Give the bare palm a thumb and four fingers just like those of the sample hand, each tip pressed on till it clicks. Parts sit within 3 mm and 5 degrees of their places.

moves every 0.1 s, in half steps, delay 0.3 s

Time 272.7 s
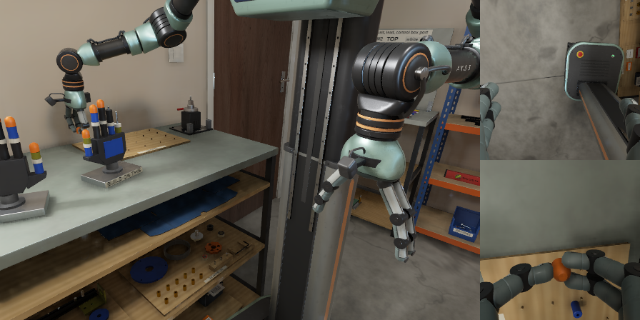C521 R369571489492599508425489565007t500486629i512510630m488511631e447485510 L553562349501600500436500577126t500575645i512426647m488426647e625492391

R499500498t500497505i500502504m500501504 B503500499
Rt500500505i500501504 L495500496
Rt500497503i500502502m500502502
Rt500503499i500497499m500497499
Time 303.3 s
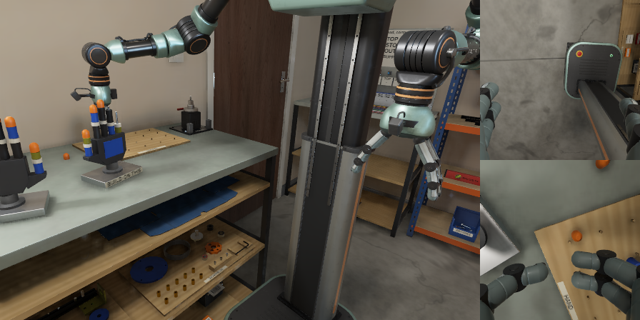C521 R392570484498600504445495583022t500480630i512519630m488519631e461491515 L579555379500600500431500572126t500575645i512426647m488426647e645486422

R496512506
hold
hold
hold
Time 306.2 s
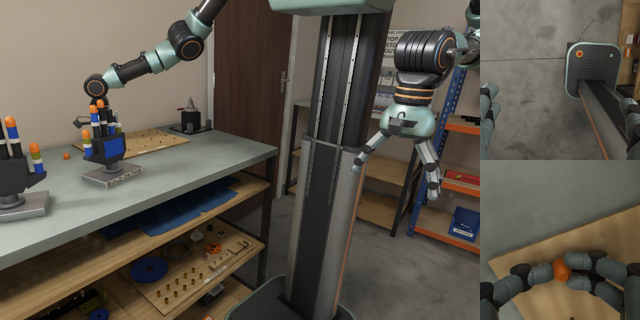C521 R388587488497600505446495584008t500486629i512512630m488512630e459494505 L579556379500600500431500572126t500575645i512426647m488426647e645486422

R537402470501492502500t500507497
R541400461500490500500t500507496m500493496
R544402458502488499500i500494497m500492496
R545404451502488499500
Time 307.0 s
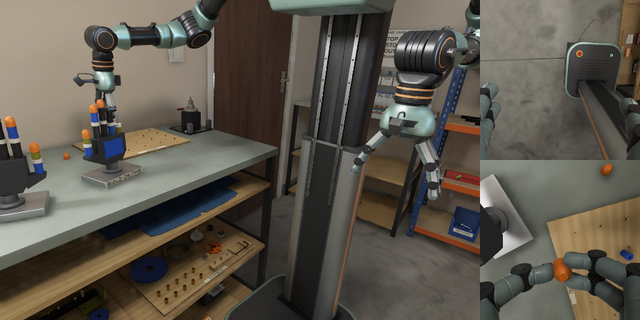C521 R400550475494600506437492577008t500487629i512511630m488512631e461483526 L579555379500600500431501572126t500575645i512426647m488426647e644486422

R529456425502492499500
R523468435
R517478449500498500500
R511488472
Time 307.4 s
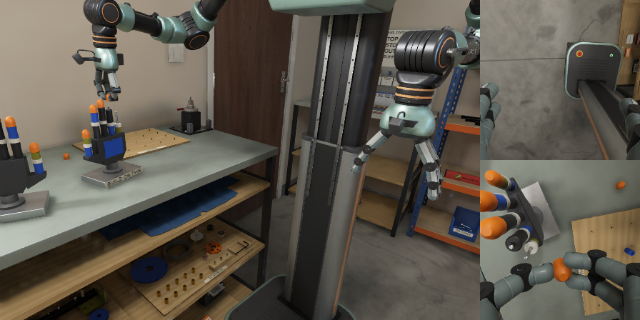C521 R408536460494600506432491573008t500487629i512511630m488512631e461491515 L579555379500600500431501572126t500575645i512426647m488426647e644486422

hold
R501498502
R501498502
R501500502
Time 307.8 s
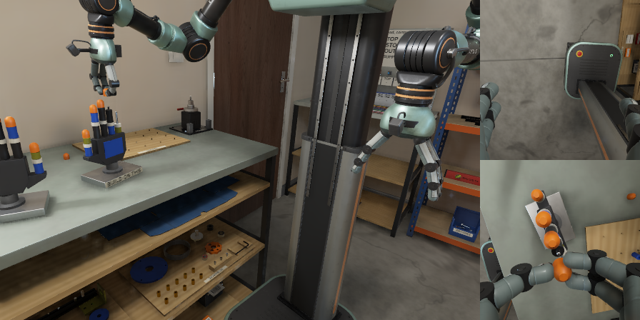C521 R411532451494600506431491571008t500487629i512511630m488512631e463496507 L579556379500600500431500572126t500575645i512426647m488426647e644486422

R502516499503498501500
R500530500
R502532499
R501522502
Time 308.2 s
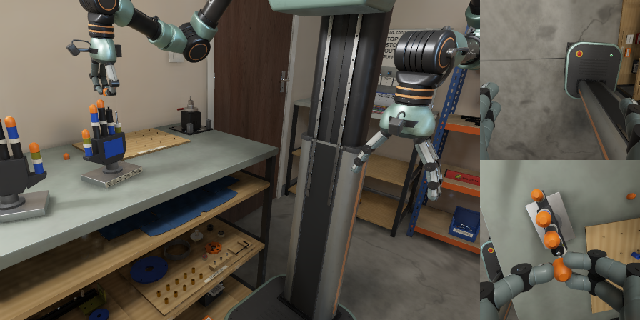C521 R411533451494600506431491571008t500487629i512511630m488512631e463496506 L579555379500600500431500572126t500575645i512426647m488426647e645486422

R502512504
hold
hold
R502498499
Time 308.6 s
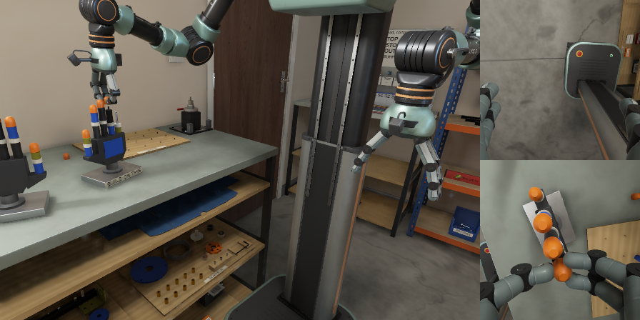C521 R411539451493600508430490571008t500487629i512511630m488512631e465498506 L579556379500600500431500572126t500575645i512426647m488426647e645486422

Rt500509495i500493496m500491495
R504502498t500510494i500492495m500489494
R504504498t500511494i500491495
R504506498501502502500
R502506499
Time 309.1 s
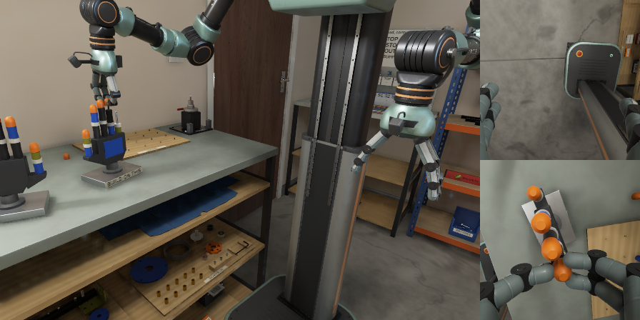C521 R411539451493599507430490571008t500487629i512511630m488512631e466498505 L579556379500600500431500572126t500575645i512426647m488426647e645486422

R502508499500500500500
R502510499
R502512499
R502514499
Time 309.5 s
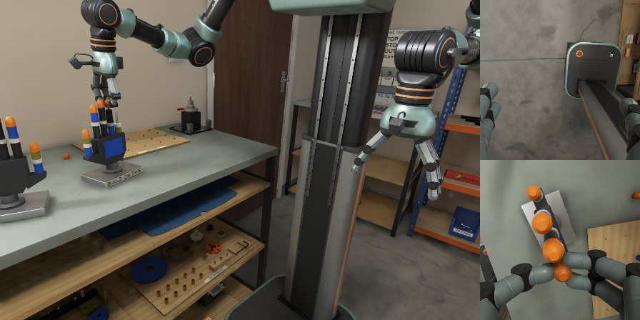C521 R411540451492599508431489571008t500487629i512511630m488512631e466499505 L579555379500600500431500572126t500575645i512426647m488426647e645486422

R502516499
R502518499
R502520499
R502516499
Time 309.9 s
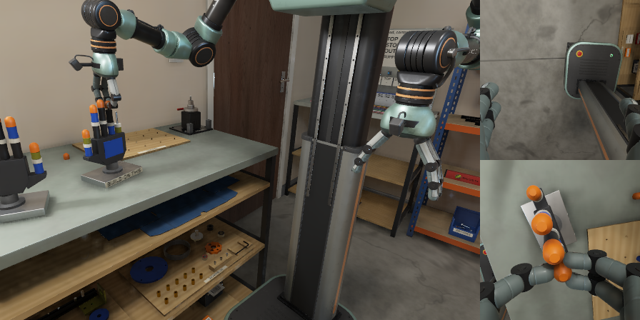C521 R411541451492599508430489571008t500487629i512511630m488512630e467499505 L580556379500600500431500572126t500575645i512426647m488426647e644486422

R500500500
hold
hold
hold
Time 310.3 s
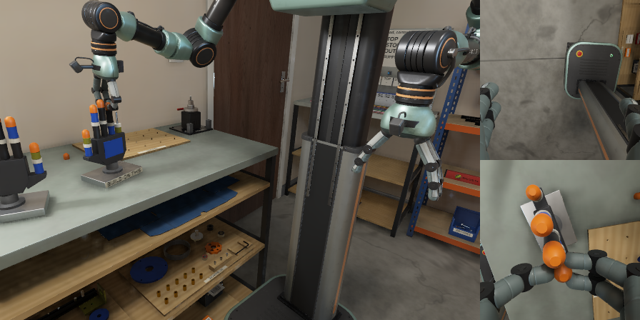C521 R411542451492599508430489571008t500487629i512512629m488513630e467500504 L580556379500600500431500572126t500575645i512426647m488426647e644486422

hold
hold
R502498499
R502494499
Rt500510494i500492496m500490495
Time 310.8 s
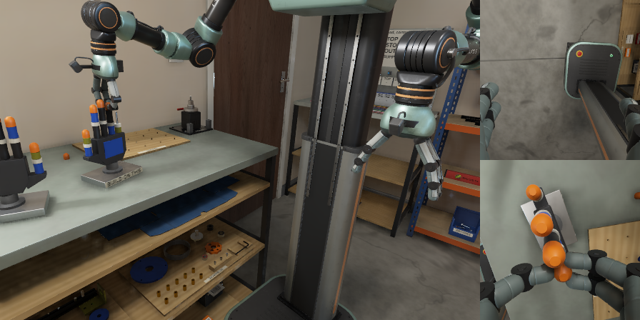C521 R411542451493599508430489571008t500487629i512511630m488512631e467499505 L579555379500600500431500572126t500575645i512426647m488426647e645486422

Rt500508495i500494497m500492496
Rt500509494i500493496m500491495
Rt500510494i500492496m500490495
Rt500508495i500493497m500492496
Rt500503499i500498499m500497499
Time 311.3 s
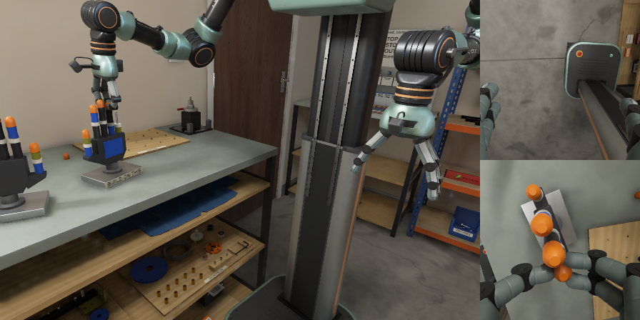C521 R411542451493599508430490571008t500487629i512511630m488512631e467499505 L579555379500600500431501572126t500575645i512426647m488426647e645486422

Rt500499500i500501500m500501500
Rt500498500i500502500m500502500
Rt500496500i500504500m500504500
Rt500496499i500505499m500504499
Rt500495500i500506500m500505499
Ri500504500
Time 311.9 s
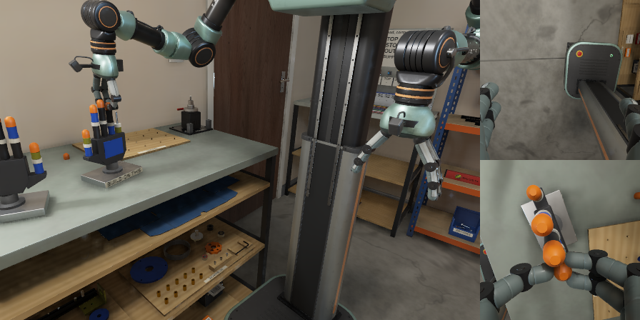C521 R411541451493599508430490571011t500485630i512513631m488514632e467499505 L579555379500600500431500572126t500575645i512426647m488426647e645486422

Rm500502500
hold
R503496501
R507480505
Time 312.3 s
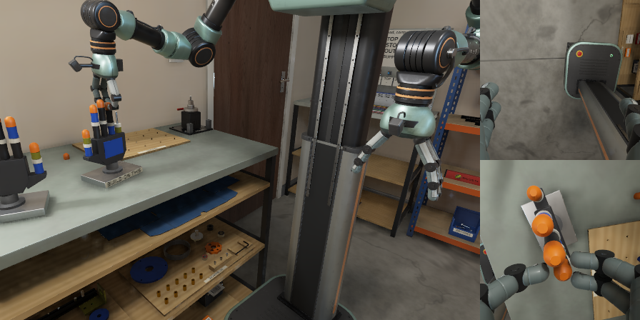C521 R411541451493599508430490571022t500480630i512519630m488519631e467499505 L579556379500600500431500572126t500575645i512426647m488426647e645486422

R510466515500498500500
R514474533500494500500
R513492549500490500500
R503512568500486500500
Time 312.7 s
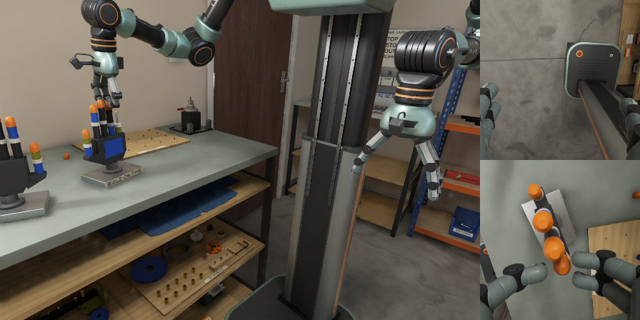C521 R412538452493599508430489571022t500480630i512519630m488519631e465498507 L579556379500600500431500572126t500575645i512426647m488426647e645486422

R488528578499484498500
R476540581499486498500
R467546581497488499500
R463548581498488501500
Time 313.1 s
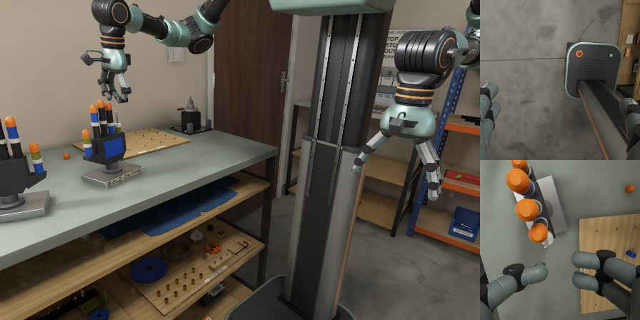C521 R413539463492599508425489565022t500480630i512519630m488519631e464489521 L579556379500600500431500572126t500575645i512426647m488426647e645486422

R462550584500488500500
R463552581500488500500
R460552581500490500500
R461552578500492500500
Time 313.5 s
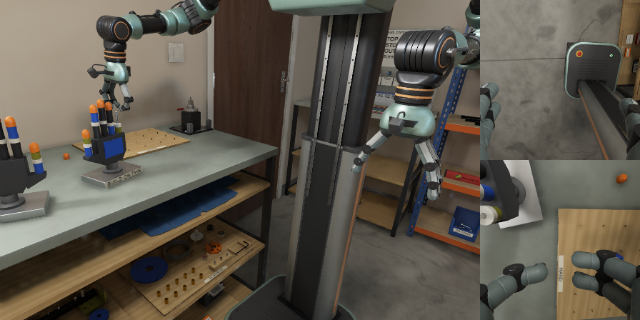C521 R404551483492600506418490557022t500480630i512519630m488519631e461471536 L579555379500600500431500572126t500575645i512426647m488426647e645486422

R461554578500492500500 L502500499
R461552578499492503500
R460552576499492503500
R463548568501494502500
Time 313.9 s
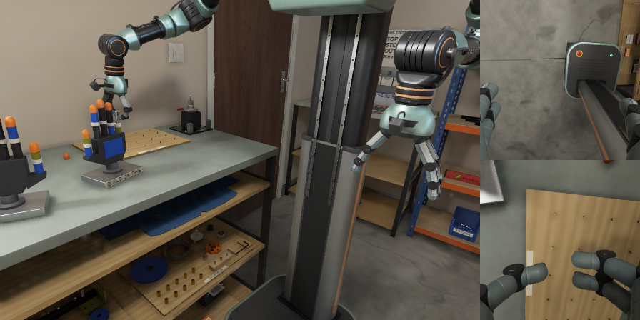C521 R396562500493600505414491551022t500480630i512519630m488519631e462472536 L579555379500600500431500572126t500575645i512426647m488426647e645486422

R469542558503494501500
R476534546
R482526536
R492512520
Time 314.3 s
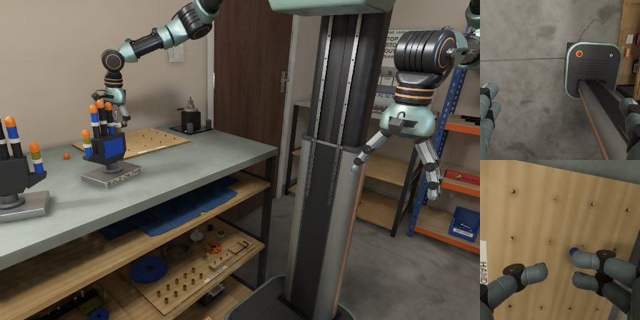C521 R388573515492600504412491547022t500480630i512519630m488519631e461479530 L579555379500600500431501572126t500575645i512426647m488426647e645486422

R498502505
R502498499500500500500
hold
R502496499
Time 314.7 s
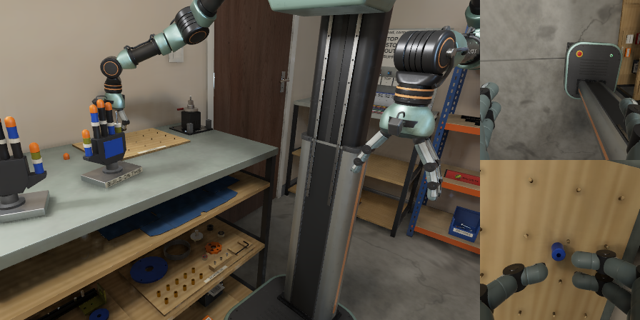C521 R385577520492600505412490546022t500480630i512519630m488519631e460482526 L579556379500600500431501572126t500575645i512426647m488426647e645486422

R502500499
R502518499
R501536497
R501542497
R501538497
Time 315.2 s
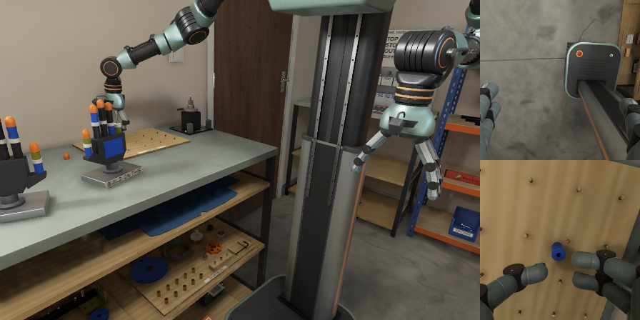C521 R385577520492600505412491546022t500480630i512519630m488519631e460483525 L579556379500600500431501572126t500575645i512426647m488426647e645486422

R504526498501500502500
R504514498
R503506501
hold
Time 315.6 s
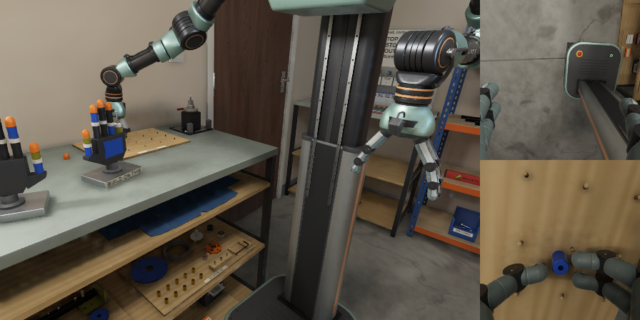C521 R385586520492600504412491546022t500480630i512519630m488519631e458487517 L579556379500600500431501572126t500575645i512426647m488426647e645486422

hold
hold
hold
hold
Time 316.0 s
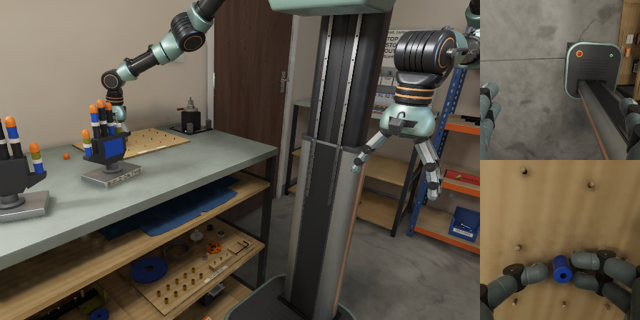C521 R385588520491600505412490546022t500480630i512519630m488519631e458488516 L579556379500600500431501572126t500575645i512426647m488426647e645486422

R502496499
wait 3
Rt500506500i500495500m500495500
hold
Ri500495500m500495500
Rt500503500i500495500m500495500
Rt500500499i500495500m500498500
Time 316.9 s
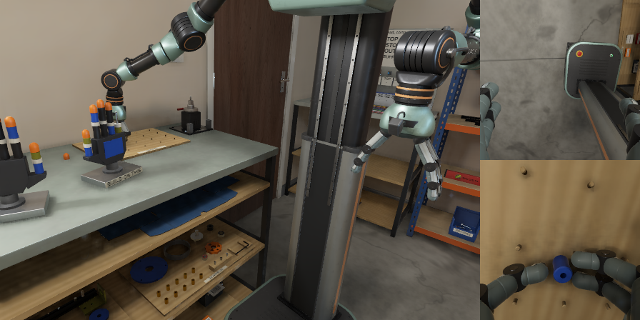C521 R385587520491600505412490546017t500482630i512517631m488517631e458487516 L579556379500600500431501572126t500575645i512426647m488426647e645486422

Rt500498500i500495500m500500499
Ri500495500
Rt500502499i500500499m500498499
Rt500506497i500499499m500495499
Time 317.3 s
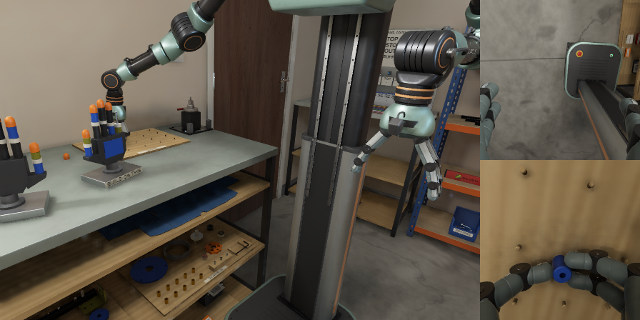C521 R385587520491600505412490546010t500485630i512511631m488514631e458487516 L579556379500600500431501572126t500575645i512426647m488426647e645486422

Rt500505497i500499498
Rt500503499
Rt500503499i500498499
Rt500504498i500498499m500495497
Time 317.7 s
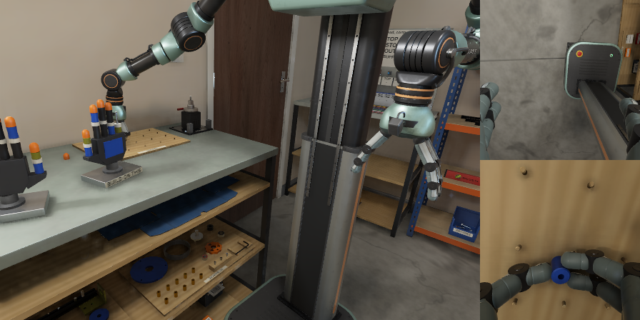C521 R385587520491600505412490546009t500485629i512509630m488513631e458487516 L579556379500600500431501572126t500575645i512426647m488426647e645486422

Rt500505498i500497499
hold
Rm500494498
R502488499m500494497
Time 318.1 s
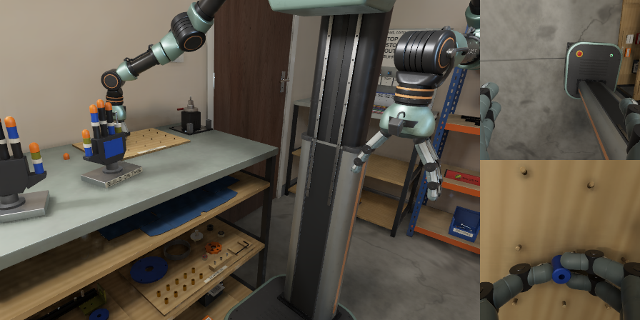C521 R385587520491600505412490546007t500486629i512509629m488512631e458487516 L579556379500600500431501572126t500575645i512426647m488426647e645486422

R502470499
R507456487500502500500
R515450472500504500500
R524446454500508500500
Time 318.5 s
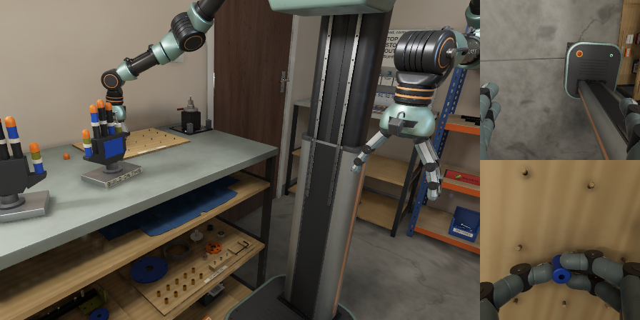C521 R385586520491600505412490546007t500486629i512508629m488512631e459487519 L579556379500600500431501572126t500575645i512426647m488426647e645486422

R529440438500512500500t500506497m500493496
R534438429499514498500
R537434423497516499500t500507496i500496499m500492495
R537434421497514499500
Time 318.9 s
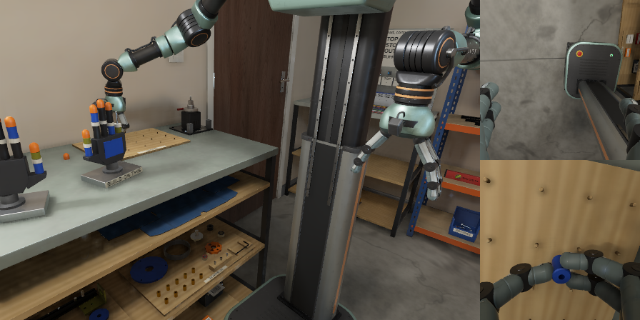C521 R388576513491599505414490550007t500486629i512508629m488512631e462481529 L579555379500600500431501572126t500575645i512426647m488426647e644486422

R537434421500514500500t500508496m500491495
R537434421500512500500
R537436421499512498500
R536436419499512498500
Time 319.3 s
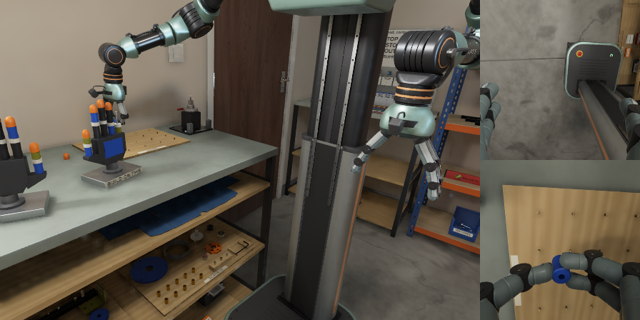C521 R395564499492600505419490558007t500486629i512508630m488512631e462476534 L579556379500600500431501572126t500575645i512426647m488426647e644486422

R536434419499510498500
R537436423499510498500
R537436421500510500500
R533442428500508500500
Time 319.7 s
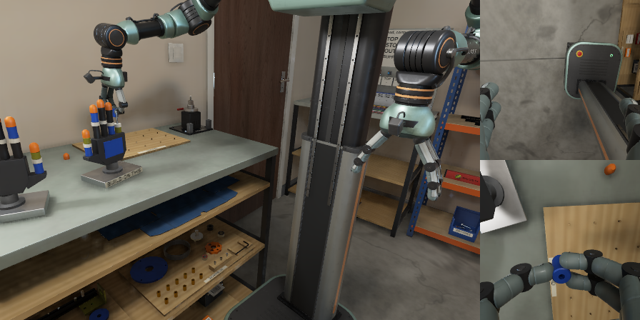C521 R403549480492600506425490565007t500486629i512508630m488512631e460475533 L579556379500600500431501572126t500575645i512426647m488426647e644486422

R531446433500506500500t500506497i500498500m500492495
R528454444
R522462455500502500500t500505497i500499500
R515476472
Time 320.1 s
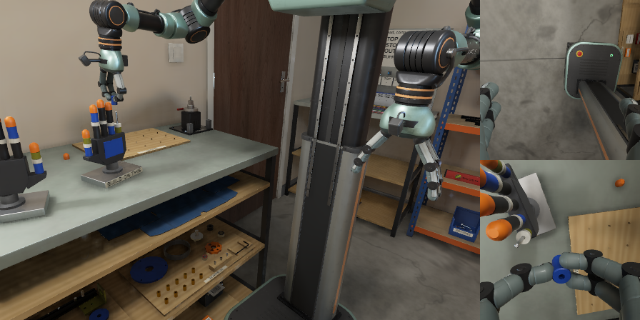C521 R410536465493600506429490570006t500486629i512508630m488512631e461485524 L579556379500600500431501572126t500575645i512426647m488426647e644486422

R507488487
hold
hold
hold
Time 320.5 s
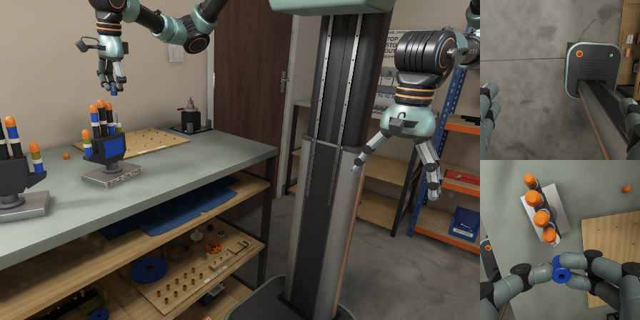C521 R414530456493600507430490571007t500486629i512508630m488512631e461490517 L579556379500600500431500572126t500575645i512426647m488426647e644486422

hold
hold
R504500500
hold
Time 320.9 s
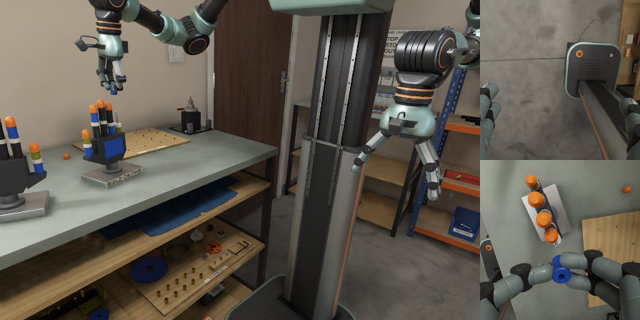C521 R414530456493600506430490571007t500486629i512508630m488512631e461490516 L579556379500600500431500572126t500575645i512426647m488426647e645486422

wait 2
R500516500502500499500
R498534501
R500542500
R500540500500500500500
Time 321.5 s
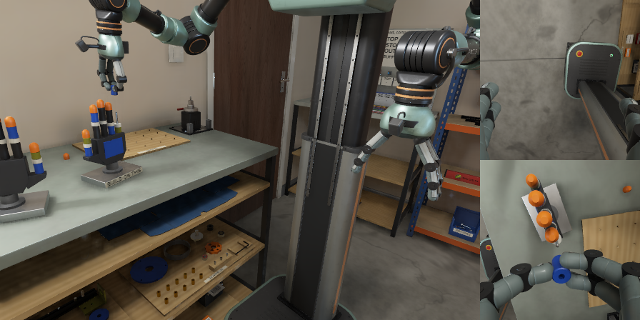C521 R414530456493600507430490571007t500486629i512508630m488512631e462491516 L579556379500600500431500572126t500575645i512426647m488426647e645486422

R500530500
R501522502
R503514501
R502512499
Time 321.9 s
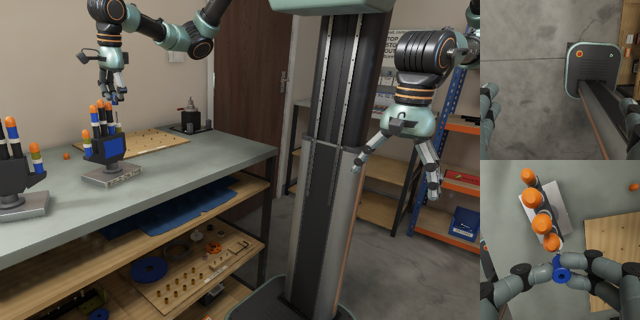C521 R413539456494600507430491571007t500486629i512508630m488512631e465495514 L579556379500600500431500572126t500575645i512426647m488426647e645486422

R502510499
R503508501
Rt500505498i500499501m500492495
hold
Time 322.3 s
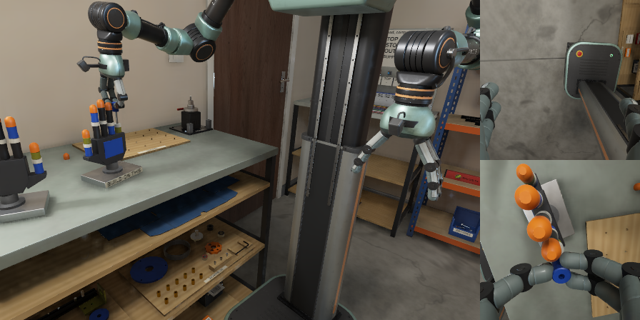C521 R413542457494600507430490571007t500486629i512508630m488512631e467496513 L579556379500600500431500572126t500575645i512426647m488426647e645486422

hold
R502498499i500499500
R502508499
R502524499
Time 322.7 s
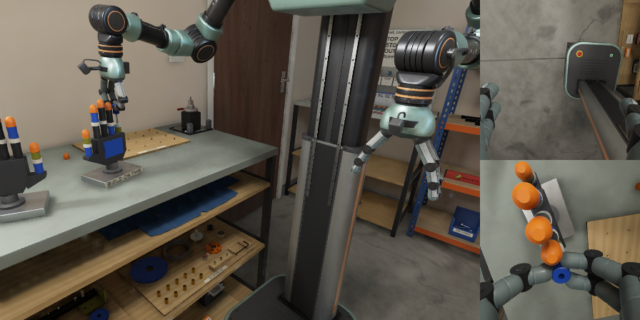C521 R413543457494600507430490571007t500486630i512508631m488512630e467496513 L579556379500600500431500572126t500575645i512426647m488426647e645486422

R503534501
R502530499
R502522499
R502508499
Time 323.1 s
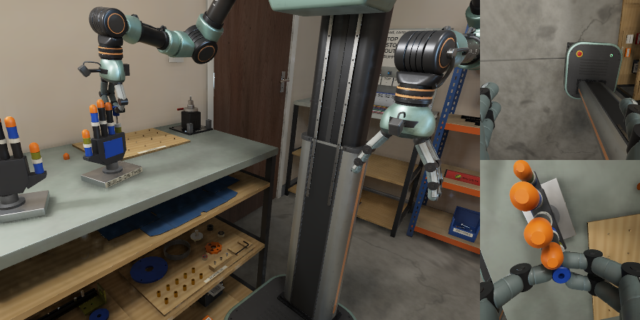C521 R413547456494600507430491571007t500486630i512508631m488512630e469498512 L579556379500600500431500572126t500575645i512426647m488426647e645486422

hold
Ri500498499
hold
hold
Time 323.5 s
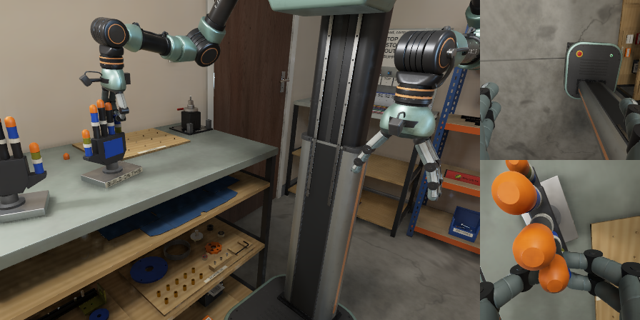C521 R413551456494600507430491571007t500486630i512508631m488512630e470499511 L579556379500600500431500572126t500575645i512426647m488426647e645486422

Ri500499500
hold
hold
hold
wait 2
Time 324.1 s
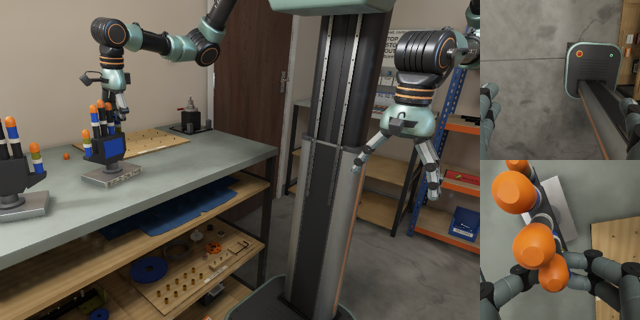C521 R413551456494600507430490571007t500486630i512508631m488512630e470499511 L579556379500600500431500572126t500575645i512426647m488426647e645486422

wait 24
Rt500503499m500494497
Rt500501500m500498499
Rt500499500i500501500m500501500
Rt500498500i500503500m500503500
Rt500496500i500504500m500504500
Rt500495500i500506500m500505500
Ri500509500m500505500
Rm500503500
